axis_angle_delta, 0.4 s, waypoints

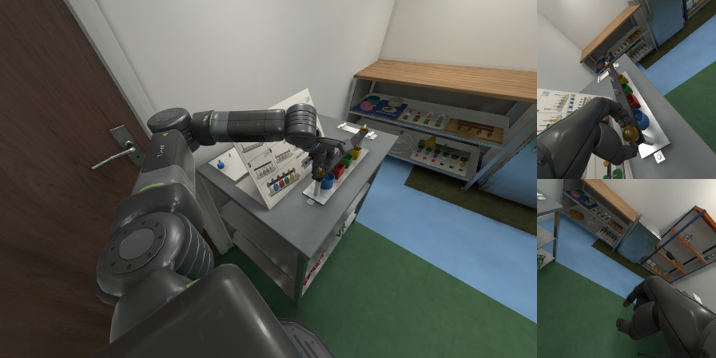R 474 -370 323, 0 0 -100, 100 0 0, 12, tips 14 28 125, 15 66 126, 6 43 74, -10 41 66, -22 39 60. L 476 306 131, 0 -1 -100, -99 -14 1, 36, tips 15 -21 125, 24 -72 125, 6 -72 126, -10 -40 65, -22 -40 59. Base. Head 50 41. Camera 94 65 523, 42 58 -70, 76 -64 -7

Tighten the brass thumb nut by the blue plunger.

right position: 0.1 -0.1 -0.1; rotation: 0.02 0.92 -0.38 0.5; gripper: 1.2; thumb: 0.0 0.0 0.0; index: 0.0 0.0 0.0; middle: 0.0 0.0 0.0; little: 0.1 0.0 -0.1
left position: 0.1 0.0 -0.1; rotation: 0.01 0.00 1.00 49.5; thumb: 0.0 0.1 0.0; index: 0.0 0.0 0.0; middle: 0.0 0.1 0.0; ring: 0.0 0.0 0.1; little: 0.1 0.0 0.1
base: 0.0 0.0 0.0
head: -1.1 -0.1
